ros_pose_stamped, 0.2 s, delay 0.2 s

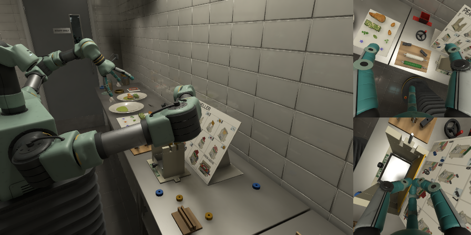R 581 -81 169, 12 42 -90, 96 -28 0, 0, tips 0 -8 145, 4 4 146, -5 4 144. L 526 330 347, 56 -11 -82, 49 -76 44, 142, tips 0 82 147, 71 -41 147, -71 -41 147. Base. Camera 9 -805 618, 58 73 -37, 78 -63 -2
right_pose: {position: {x: 0.5808, y: -0.0809, z: 0.1695}, orientation: {x: -0.780, y: -0.584, z: -0.180, w: 0.136}}
right_gripper: {position: 0.0000}
right_thumb: {thumb_x: 0.0000, thumb_y: -0.0082, thumb_z: 0.1455}
right_index: {index_x: 0.0042, index_y: 0.0039, index_z: 0.1456}
right_middle: {middle_x: -0.0048, middle_y: 0.0043, middle_z: 0.1444}
left_pose: {position: {x: 0.5263, y: 0.3298, z: 0.3468}, orientation: {x: 0.901, y: 0.315, z: 0.258, w: 0.153}}
left_gripper: {position: 0.1421}
left_thumb: {thumb_x: 0.0000, thumb_y: 0.0820, thumb_z: 0.1466}
left_index: {index_x: 0.0711, index_y: -0.0410, index_z: 0.1465}
left_middle: {middle_x: -0.0711, middle_y: -0.0410, middle_z: 0.1465}
base: {forward: 0.0000, left: 0.0000, turn_left: 0.000}

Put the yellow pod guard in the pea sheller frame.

right_pose: {position: {x: 0.5803, y: -0.0811, z: 0.1527}, orientation: {x: -0.781, y: -0.583, z: -0.180, w: 0.136}}
right_gripper: {position: 0.0467}
right_thumb: {thumb_x: 0.0000, thumb_y: 0.0237, thumb_z: 0.1206}
right_index: {index_x: -0.0308, index_y: -0.0180, index_z: 0.1047}
right_middle: {middle_x: 0.0304, middle_y: -0.0173, middle_z: 0.1055}
left_pose: {position: {x: 0.5262, y: 0.3300, z: 0.3468}, orientation: {x: 0.901, y: 0.315, z: 0.258, w: 0.152}}
base: {forward: 0.0000, left: 0.0001, turn_left: 0.000}
